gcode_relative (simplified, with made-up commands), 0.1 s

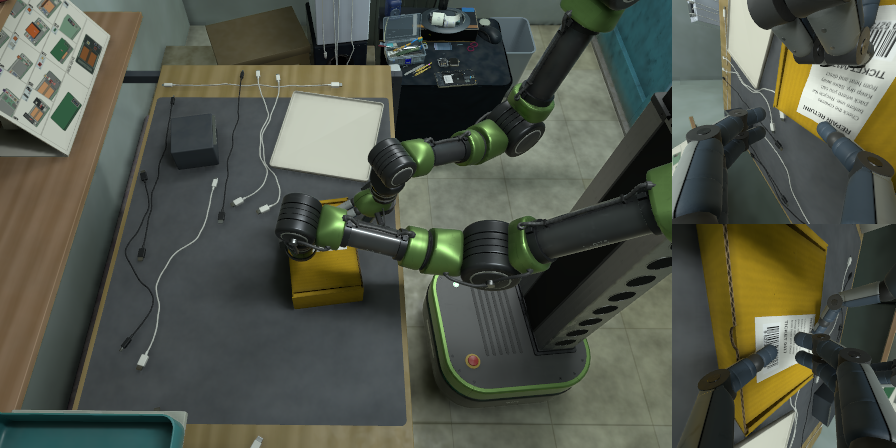R 571 -23 892, 71 16 -69, 67 15 73, 18, tips 0 -16 144, 12 19 147, -12 19 146. L 666 -37 921, 13 -73 -67, -11 66 -74, 57, tips 0 46 147, 12 -28 147, -12 -27 147. Base. Camera 610 546 1890, -3 -51 -86, -100 8 -1

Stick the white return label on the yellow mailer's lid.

T1 G91 G1 X0.0 Y0.0 Z0.0 A0.0 B0.0 C0.0 S39.3
T1 M100 (thumb) 0.0 -0.6 1.1
T2 G91 G1 X0.0 Y0.0 Z0.0 A0.0 B0.0 C0.0 S61.5
T2 M100 (thumb) 0.0 -3.9 0.1
